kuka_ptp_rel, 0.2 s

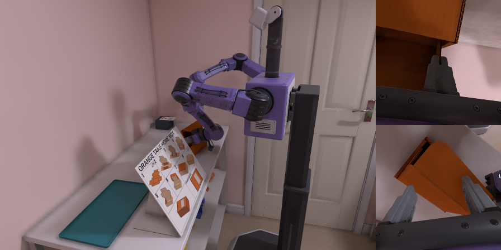R joints 117 31 66 103 -42 -88 39, 474 -77 233, 0 4 -100, -79 62 3, 79. L joints 106 14 37 126 -136 -101 174, 484 80 117, 91 -4 -41, 4 100 -2, 2. Torso joints 837. Base. Camera -133 1180 671, 45 -83 -34, -89 -46 -4

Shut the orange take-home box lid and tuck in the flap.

R: PTP_REL {A1 -3.21, A2 -2.93, A3 2.06, A4 -4.50, A5 2.28, A6 -2.75, A7 -7.66}
L: PTP_REL {A1 -0.05, A2 -0.01, A3 -0.03, A4 -0.03, A5 -0.04, A6 -0.01, A7 0.03}
L: GRIP(0.0)
